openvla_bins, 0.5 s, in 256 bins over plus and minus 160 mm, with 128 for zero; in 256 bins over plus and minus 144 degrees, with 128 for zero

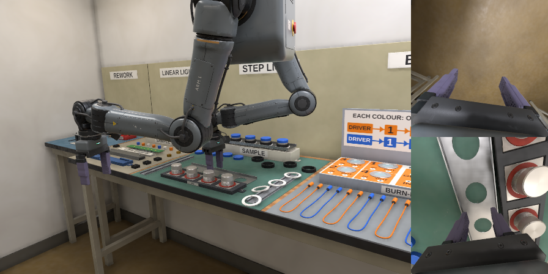R 40 126 1372, 6 98 21, -68 20 -71, 50. L -351 124 1038, 6 98 21, -35 22 -91, 94. Base. Camera 450, -6 -98 -21

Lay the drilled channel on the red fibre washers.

129 140 131 128 128 128 175 128 128 128 128 128 128 255 128 128 128
